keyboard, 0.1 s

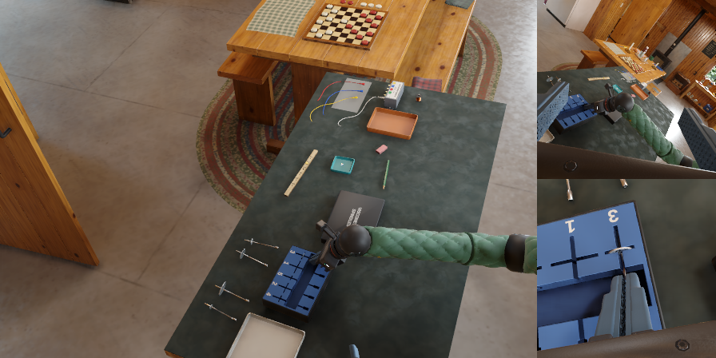R 17 1432 1014, -55 79 28, 45 0 89, 2. L 18 1022 486, -6 7 100, 92 -39 8, 110. Camera 1471, -6 72 69, 100 9 0

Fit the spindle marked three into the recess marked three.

R> z10
